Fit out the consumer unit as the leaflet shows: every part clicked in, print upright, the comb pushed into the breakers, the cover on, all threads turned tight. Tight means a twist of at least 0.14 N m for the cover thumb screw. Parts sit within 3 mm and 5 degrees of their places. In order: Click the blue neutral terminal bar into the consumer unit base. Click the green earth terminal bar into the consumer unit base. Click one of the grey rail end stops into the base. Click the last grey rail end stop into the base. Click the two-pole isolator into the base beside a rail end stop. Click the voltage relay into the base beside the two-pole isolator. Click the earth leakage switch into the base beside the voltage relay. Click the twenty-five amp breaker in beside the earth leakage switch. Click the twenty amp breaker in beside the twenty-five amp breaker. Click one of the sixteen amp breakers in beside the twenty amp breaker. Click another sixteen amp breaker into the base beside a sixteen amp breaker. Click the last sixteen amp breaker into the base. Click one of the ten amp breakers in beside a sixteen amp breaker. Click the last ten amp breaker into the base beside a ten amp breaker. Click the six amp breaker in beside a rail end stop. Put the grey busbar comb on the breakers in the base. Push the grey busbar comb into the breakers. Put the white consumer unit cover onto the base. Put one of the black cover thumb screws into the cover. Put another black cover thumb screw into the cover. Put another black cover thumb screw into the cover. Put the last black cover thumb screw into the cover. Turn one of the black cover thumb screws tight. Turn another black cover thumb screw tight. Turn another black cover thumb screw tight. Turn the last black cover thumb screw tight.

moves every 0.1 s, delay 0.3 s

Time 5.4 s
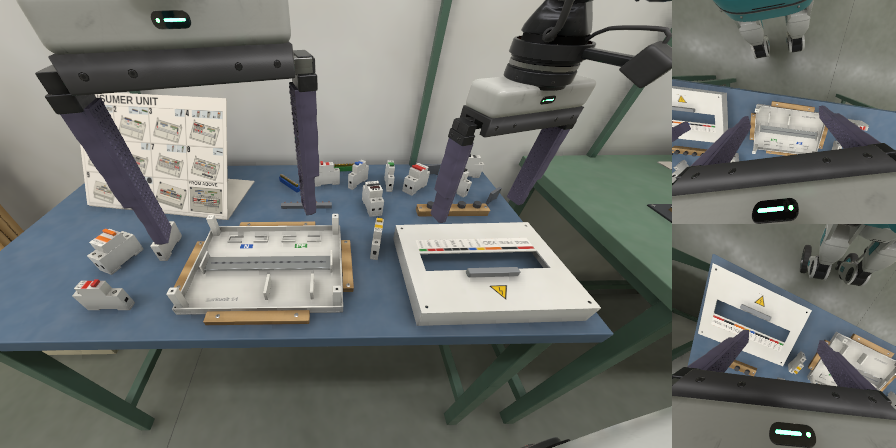C542 R554562328500600500405500470128e607486276 L476543299500600500405500470128e414491259

hold
B500500494
B500500480
R501500500 L501500500 B500500463
B500500449
B500500441
R501500499 L501500500 B500500441
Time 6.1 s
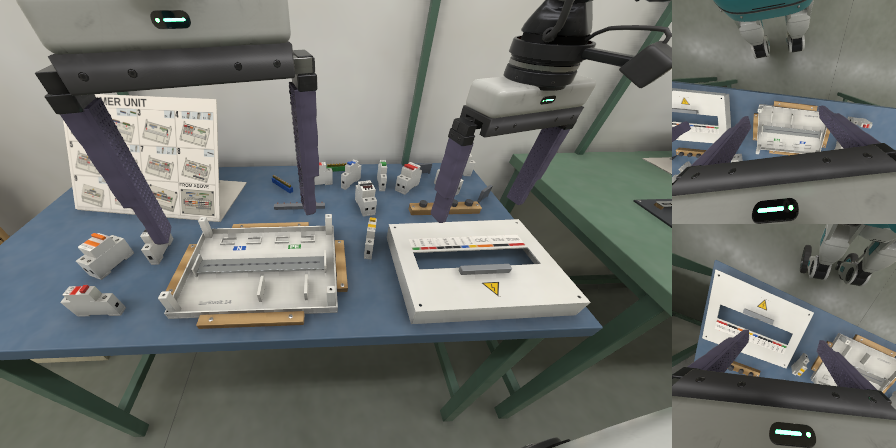C542 R554562328500600500405500470128e607486276 L476543299500600500405500470128e415491259

B500500448
R500500500 B500500460
L499500500 B500500477
B503500493
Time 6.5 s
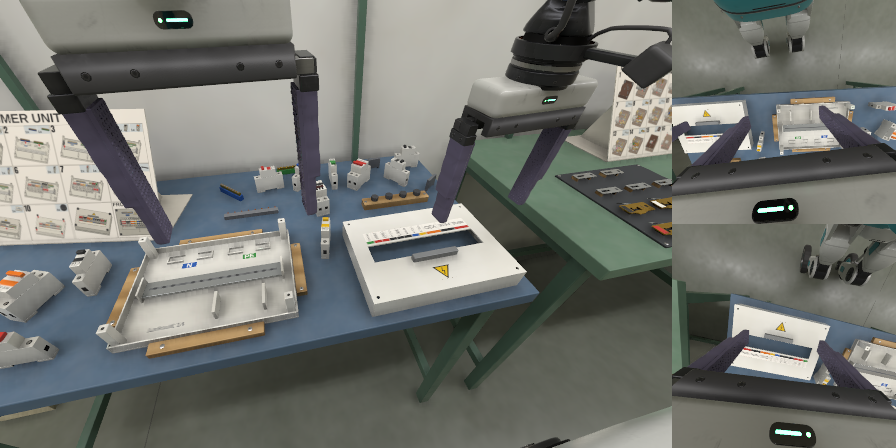C542 R554562328500600500405500470128e606487278 L476543300500600500405500470128e414491258

R498500500 L498500500 B513500501
B528500501
B542500500
B551500500
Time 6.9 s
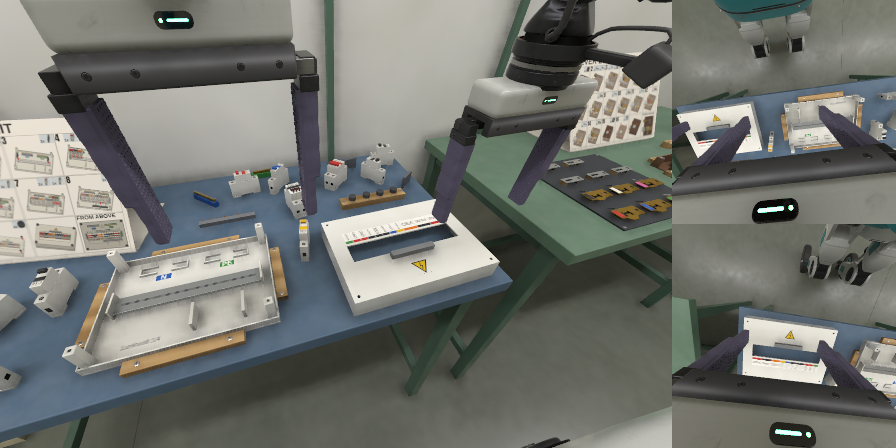C542 R554562328500600500405500470128e607487276 L476543300500600500405500470128e414491260

B555500500
B553500500
B547500500
B537500500
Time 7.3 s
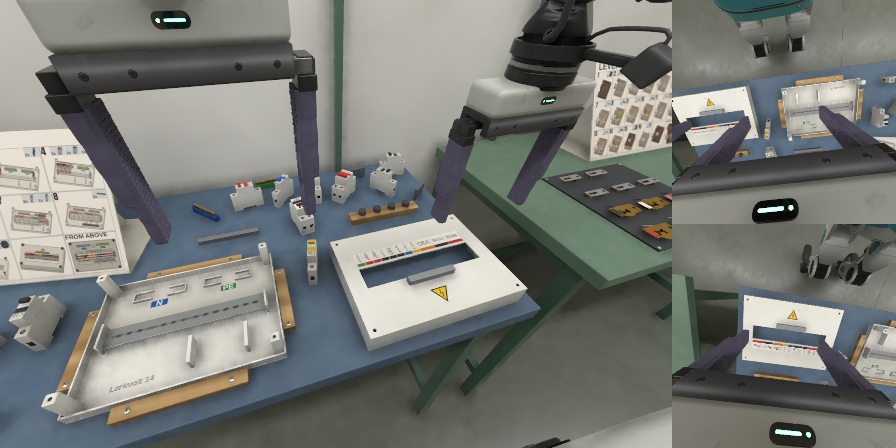C542 R554562328500600500405500470128e608487273 L476543300500600500405500470128e415491256

R500499499 B523500500
B508500501
B499500508
B498500521
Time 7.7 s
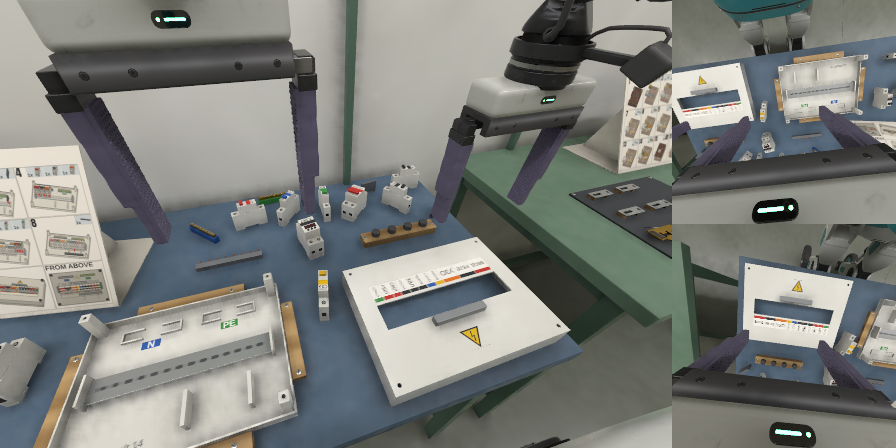C542 R554562328500600500405500470128e607486275 L476543299500600500405500470128e415491259

L499500500 B499500535
R498501502 B500500547
B501500557
B501500565
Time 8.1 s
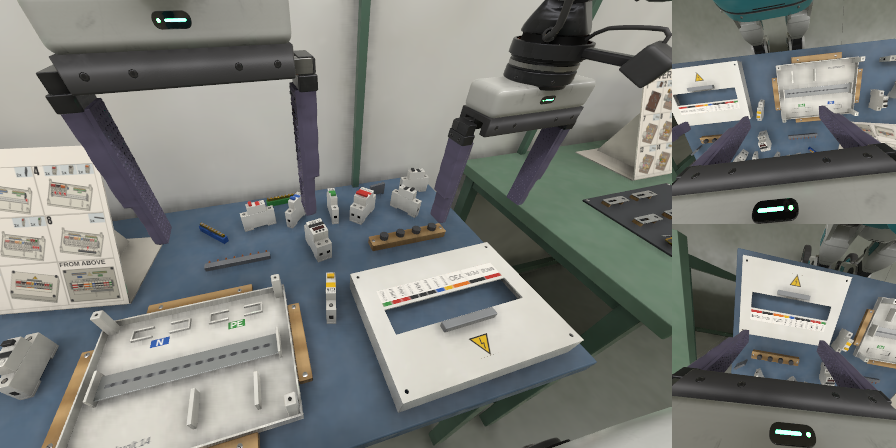C542 R553562329500600500405500470128e606487277 L476543300500600500405500470128e414491260

L499500500 B501500569
R499500500 B500500571
B500500571
B500500568
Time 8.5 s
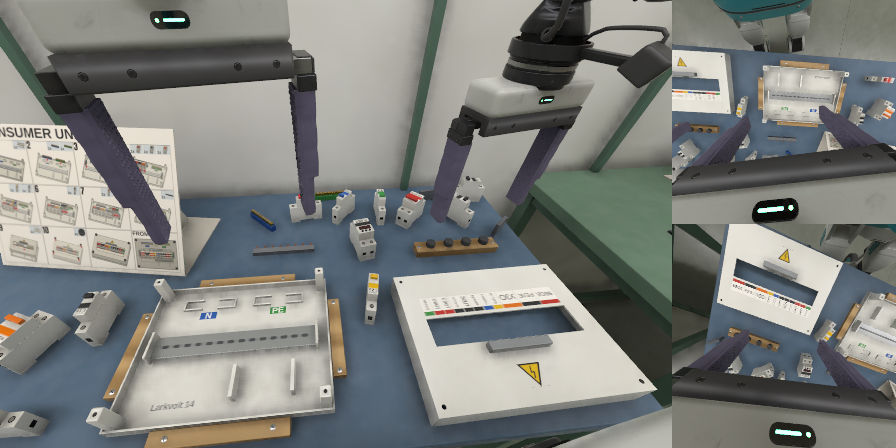C542 R553562329500600500405500470128e608486273 L476543299500600500405500470128e416491262

B500500561
B500500552
R501500500 B500500541
B500500529
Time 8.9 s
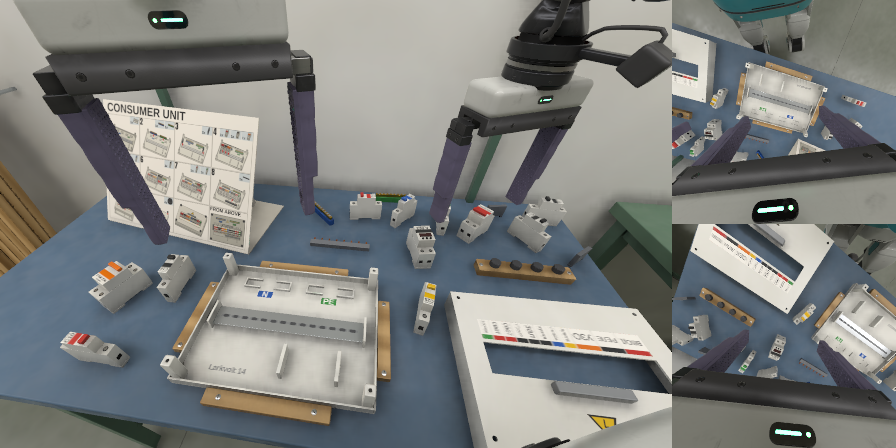C542 R553562329500600500405500470128e608486274 L476543299500600500405500470128e415491262

R501500500 L501500500 B500500515
R502500499 L502500500
hold
hold
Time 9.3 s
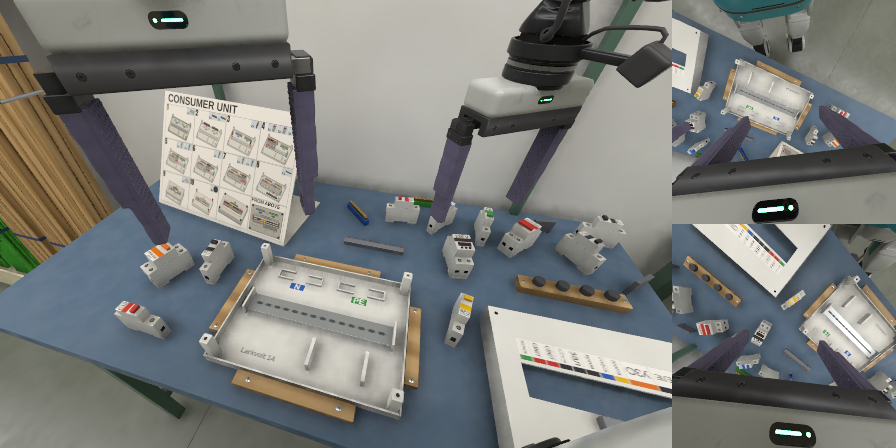C542 R553562329500600500405500470128e607486276 L476543299500600500405500470128e414491260

hold
hold
hold
R502499500500501500500
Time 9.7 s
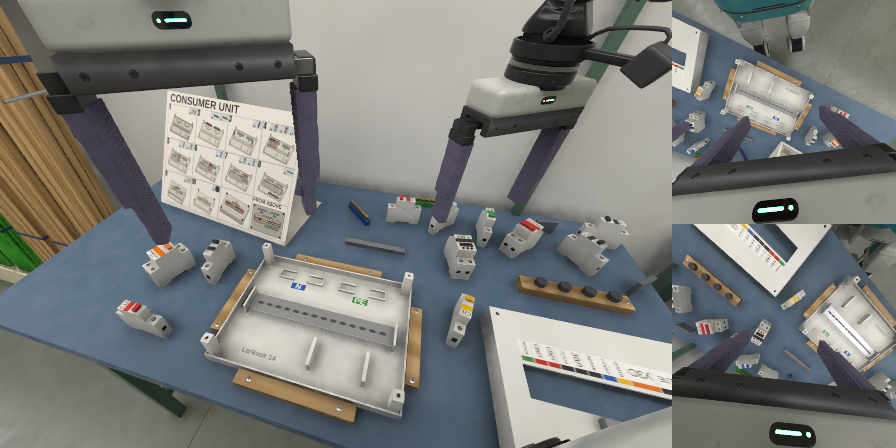C542 R554562328500600500405500470128e607487276 L476543299500600500405500470128e414491260

R504499501500503501500
R507498502501506501500
R510496503501509501500
R512496503501511502500
R514496503502512503500
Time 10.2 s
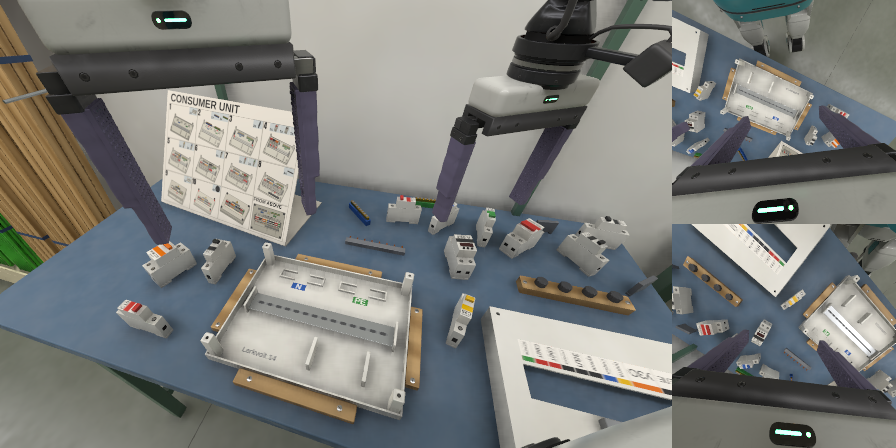C542 R555562328499600500404499472128e608487276 L476543299500600500405500470128e414491260

R517495503502514503500e511505487
R519495503501517504500e511505486
R519496503501519505500
R520497503501520505500
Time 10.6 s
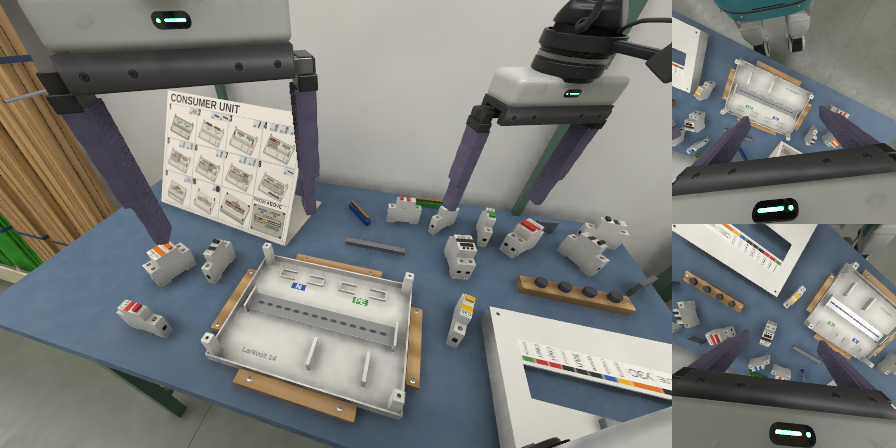C542 R560560330496600503401496487128e612489272 L476543299500600500405500470128e414491259

R521499502500521506500
R520500502499522507500
R519502501498522508500
R518504500498523509500
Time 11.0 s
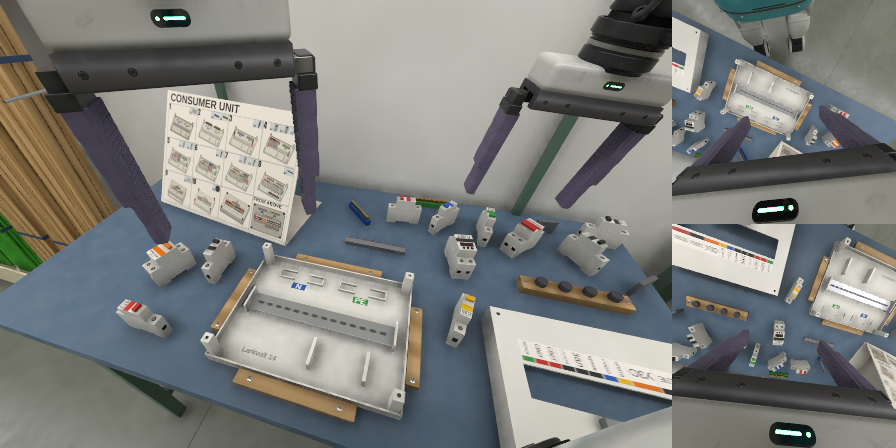C542 R568558331490599506402489516128e618493265 L476543299500600500405500470128e414491259

R515506501497524509500e516524490
R511508501495523510500e515528494
R508511501494522511500e512527496
R504512501493522511500e510528498
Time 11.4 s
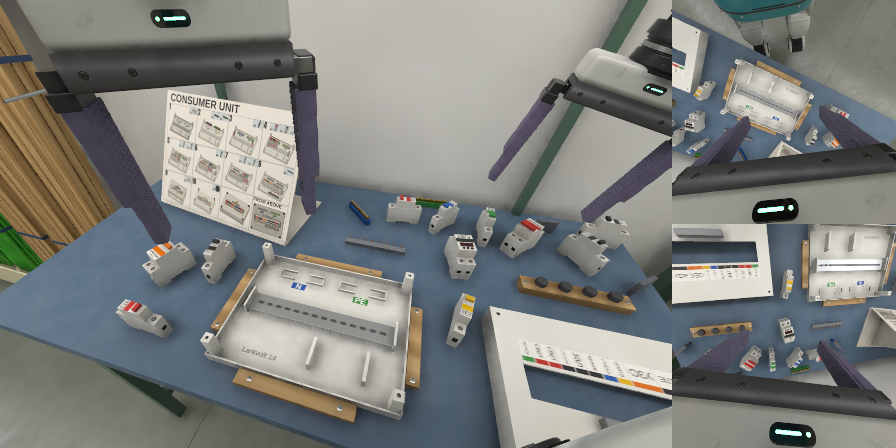C542 R577559332479597510416477549128e626501259 L476543299500600500405500470128e414491259

R498512502492521511500e508529503
R493513503490520511500e506528506
R489513504489518510500e504529510
R485513505489517509500e502529513
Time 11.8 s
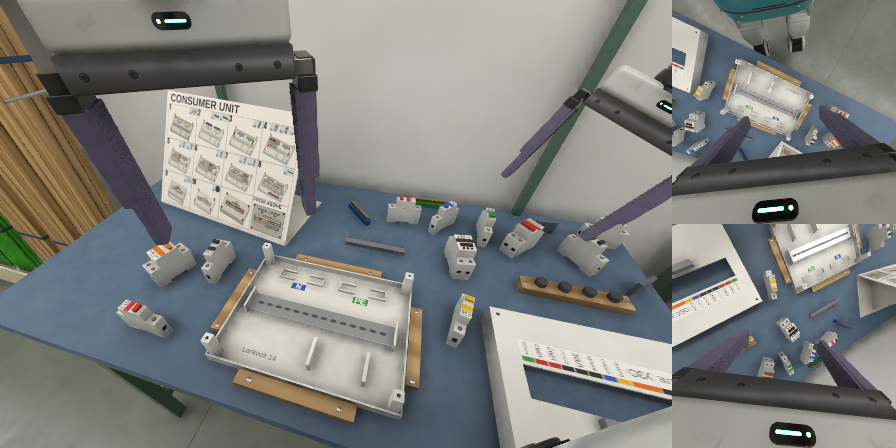C542 R581563332466593511443471577128e632514257 L476543299500600500405500470128e414491260

R480511506489516508500e500528516
R477509506488514507500e497523519
R474507507488513506500e494518522
R472505507488512505500e492516523
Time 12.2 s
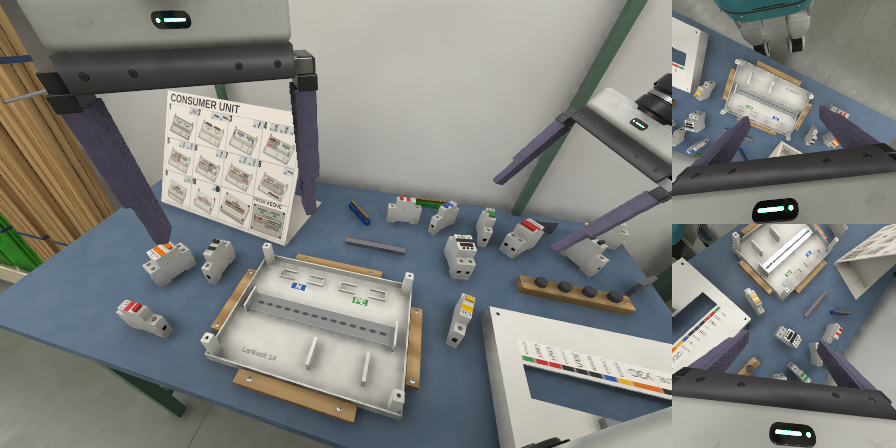C542 R577568334455589508469476592128e634527261 L476543299500600500405500470128e414491259

R471503507489511503500e490511525 Le501499500
R470501506489510500500e489506525
R468497507489511499500e486501529 Le499498499
R470498506490511497500e485496526 Le500499498
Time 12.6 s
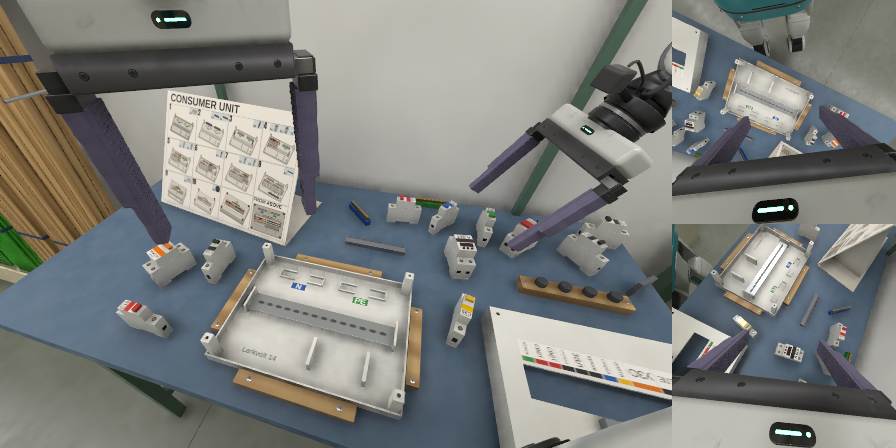C542 R564573337447585502495495600128e631536270 L476543299500600500405500470128e414491259

R474497505490511495500e485493524 Le502500499
R477495505491512494500e483490523
R480496505492513492500e484486520
R483496505492513491500e484482518
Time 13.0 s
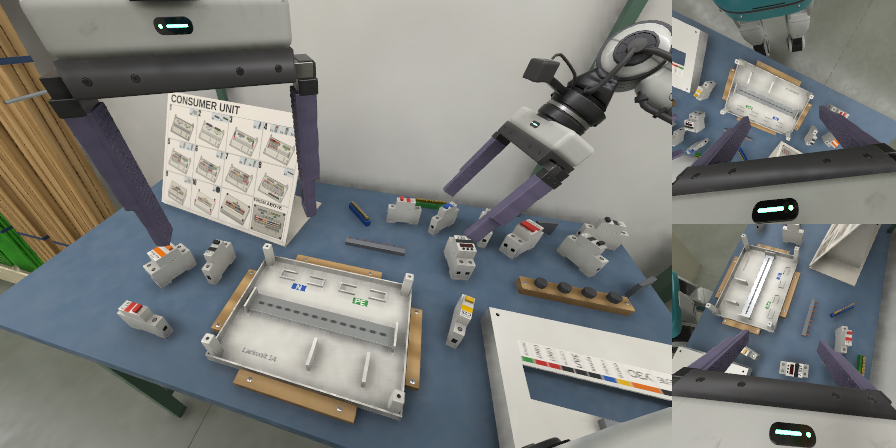C542 R551573340448586496511511599128e625537282 L476543299500600500405500470128e414490259

R486495505493514491500e483480517
R490494505495515490500e484480514
R494494506496516489500e485479511
R497493506497516489500e485475508
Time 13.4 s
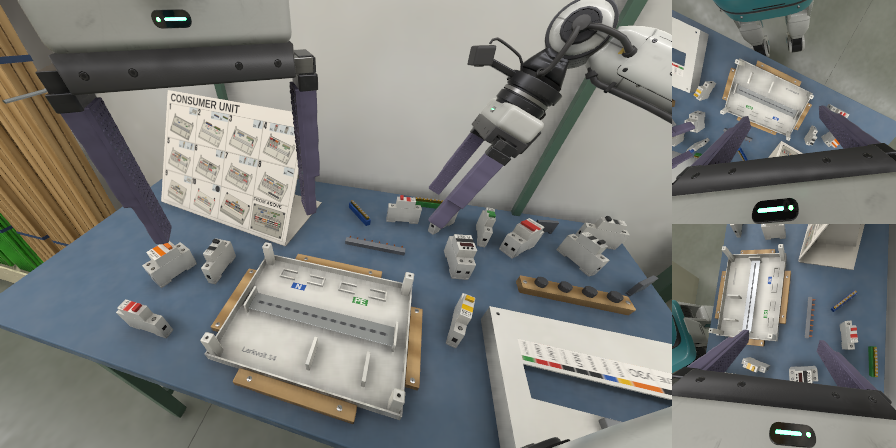C542 R542570342458590493532522592128e617530292 L476543299500600500405500470128e415490259

R499493507499516489500e486476506
R501492507500516490500e487478504 Le499503502
R504491507500515491500e489478501
R505491507501514492500e490481500
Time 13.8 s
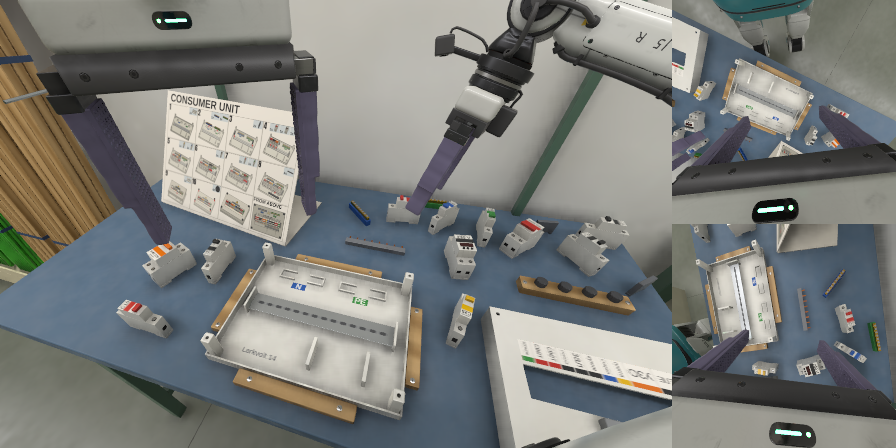C542 R539568344472596495557521580128e610521297 L476543299500600500405500470128e415490259

R505491506502513493500e491482499
R506491506502511494500e493485499
R506492505502509495500e494488499
R505494504502508495500e495489498
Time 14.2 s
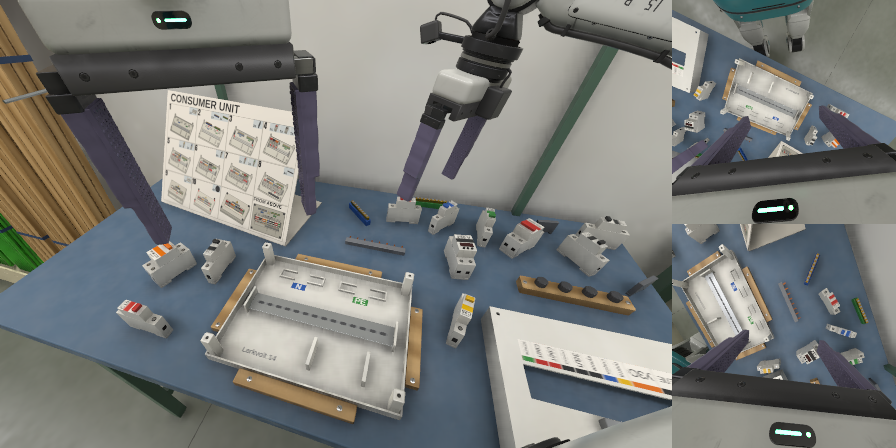C542 R540564348485599500576511564128e605511298 L476543299500600500405500470128e414491259

R504495503502507496500e496491498
R502496502501504498500e497494499
R501498501501502499500
hold
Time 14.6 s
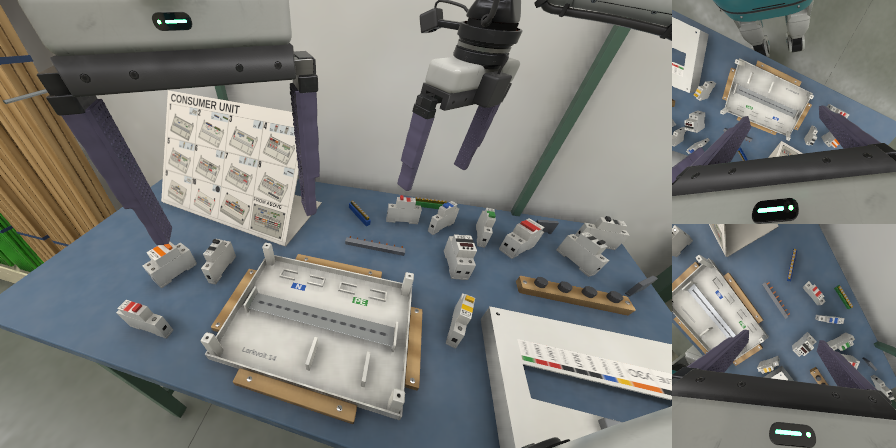C542 R543561350494600505586502551128e602505298 L476543299500600500405500470128e414491259

hold
R496506505 L492503497
R491513513500500501460 L482506494
R483524524501500501460 L467512489
